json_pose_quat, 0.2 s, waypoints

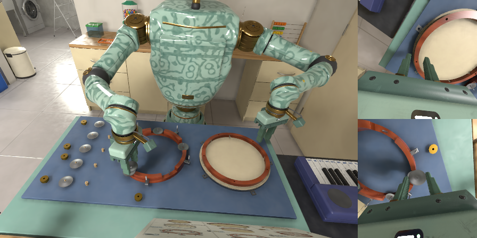R 601 -177 97, 0 0 -100, 97 -24 0, 41. L 430 295 97, 0 1 -100, 42 -91 -1, 32. Base. Camera 991 -28 603, -78 -1 -62, -5 100 5
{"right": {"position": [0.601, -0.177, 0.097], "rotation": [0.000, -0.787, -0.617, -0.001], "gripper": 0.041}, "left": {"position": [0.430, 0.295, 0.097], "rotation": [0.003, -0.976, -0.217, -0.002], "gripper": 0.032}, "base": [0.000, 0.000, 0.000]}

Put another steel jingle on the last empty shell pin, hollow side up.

{"right": {"position": [0.591, -0.120, 0.098], "rotation": [0.000, -0.748, -0.664, 0.000], "gripper": 0.031}, "left": {"position": [0.430, 0.295, 0.098], "rotation": [0.002, -0.978, -0.211, -0.003]}, "base": [0.000, 0.000, 0.001]}
